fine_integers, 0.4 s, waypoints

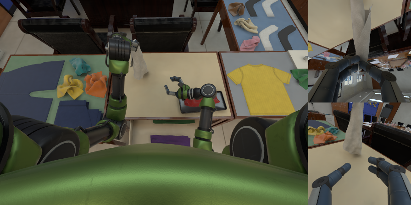R 477 -96 968, 72 59 -37, 69 -67 27, 40, tips 0 -29 145, 12 28 147, -12 28 146. L 621 109 1138, 65 -35 -67, 56 82 12, 0, tips 0 7 143, 12 -8 145, -12 -7 145. Base. Head 0 69. Camera 89 0 1638, 36 0 -93, 0 -100 0
47658,-9615,96798,-21394,-11524,-16205,4006,0,-2941,14530,1152,2771,14657,-1151,2778,14620,62076,10894,113767,7412,21915,-1642,0,0,713,14268,1151,-759,14496,-1152,-679,14508,0,0,0,2,11983

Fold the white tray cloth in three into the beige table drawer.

47134,-9180,97166,-20274,-9311,-16587,3968,0,-2949,14526,1151,2760,14663,-1152,2735,14629,60500,8261,118408,6514,20793,-2899,24,0,22,13962,1151,-170,14265,-1151,-102,14278,15,6,0,5,11983
